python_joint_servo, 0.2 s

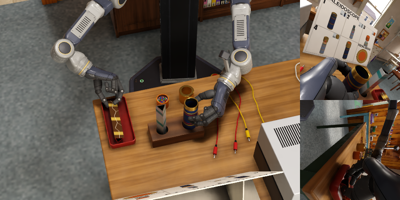R joints 43 15 -10 68 58 -91 -160, 473 -267 36, 69 21 -70, -29 96 0, 12, tips 20 30 125, 25 61 126, 5 54 121, -11 43 56, -22 42 51. L joints -14 15 9 61 77 -33 -12, 580 -13 97, 17 -91 -37, -98 -18 0, 35, tips 15 -21 124, 24 -70 125, 7 -72 125, -10 -43 56, -22 -42 51. Torso joints 647. Base. Camera 1470 -126 1311, -62 -1 -79, 4 100 -4
right.servo_j([0.745, 0.258, -0.182, 1.183, 1.016, -1.584, -2.787])
right.gripper.move(0.012)
right.move_thumb(0.020, 0.030, 0.125)
right.move_index(0.025, 0.061, 0.126)
right.move_middle(0.005, 0.054, 0.121)
right.move_ring(-0.011, 0.043, 0.056)
right.move_little(-0.022, 0.042, 0.051)
left.servo_j([-0.249, 0.263, 0.152, 1.073, 1.336, -0.576, -0.206])
left.gripper.move(0.035)
left.move_thumb(0.015, -0.021, 0.124)
left.move_index(0.024, -0.070, 0.125)
left.move_middle(0.007, -0.072, 0.125)
left.move_ring(-0.010, -0.043, 0.056)
left.move_little(-0.022, -0.042, 0.051)
torso.move(0.647)
base.move(0.000, 0.000, 0.000)

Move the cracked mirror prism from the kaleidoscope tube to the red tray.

right.servo_j([0.741, 0.264, -0.185, 1.179, 1.010, -1.584, -2.773])
right.gripper.move(0.000)
right.move_thumb(0.015, 0.045, 0.120)
right.move_index(0.022, 0.051, 0.123)
right.move_middle(0.006, 0.055, 0.124)
left.servo_j([-0.248, 0.264, 0.152, 1.073, 1.337, -0.577, -0.208])
left.gripper.move(0.021)
left.move_thumb(0.017, -0.056, 0.112)
left.move_index(0.022, -0.052, 0.120)
left.move_middle(0.005, -0.054, 0.118)
